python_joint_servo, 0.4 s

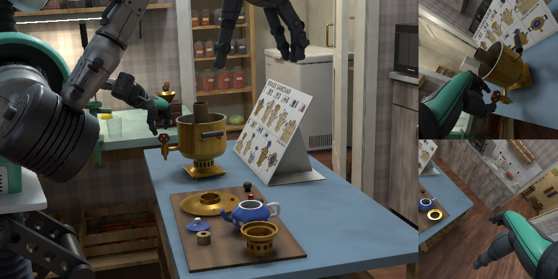R joints 0 82 57 106 89 -104 10, 366 -470 468, 1 0 -100, 100 1 1, 96, tips 15 -12 123, 21 106 124, 4 106 125, -13 107 122, -28 104 102. L joints 60 76 -68 130 21 -85 71, 473 341 177, 13 36 -92, -93 -28 -24, 14, tips 15 -26 125, 15 -68 125, 7 -43 74, -10 -40 66, -21 -39 60. Torso joints 263. Base. Camera -4 -1128 546, 39 88 -26, 91 -41 -5
right.servo_j([-0.005, 1.436, 0.991, 1.857, 1.547, -1.813, 0.174])
right.gripper.move(0.096)
right.move_thumb(0.015, -0.012, 0.123)
right.move_index(0.021, 0.106, 0.124)
right.move_middle(0.004, 0.106, 0.125)
right.move_ring(-0.013, 0.107, 0.122)
right.move_little(-0.028, 0.104, 0.102)
left.servo_j([1.041, 1.324, -1.189, 2.262, 0.370, -1.482, 1.231])
left.gripper.move(0.014)
left.move_thumb(0.015, -0.026, 0.125)
left.move_index(0.015, -0.068, 0.125)
left.move_middle(0.007, -0.043, 0.074)
left.move_ring(-0.010, -0.040, 0.066)
left.move_little(-0.021, -0.039, 0.060)
torso.move(0.263)
base.move(0.000, 0.000, 0.000)

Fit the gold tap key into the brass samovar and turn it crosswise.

left.servo_j([1.050, 1.302, -1.114, 2.179, 0.538, -1.530, 1.394])
left.move_little(-0.021, -0.039, 0.059)
